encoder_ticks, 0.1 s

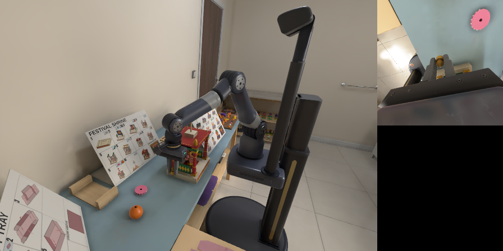R joints -58 45 64 0 70 -32, 345 468 146, 0 1 -100, 100 0 0, 19. Torso joints 477. Base. Camera 32 1024 632, 37 -84 -39, -91 -41 3
1383,2561,2781,2053,2842,1687,19,477,0,0,2048

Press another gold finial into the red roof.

1417,2492,2821,2052,2874,1653,0,477,0,0,2048
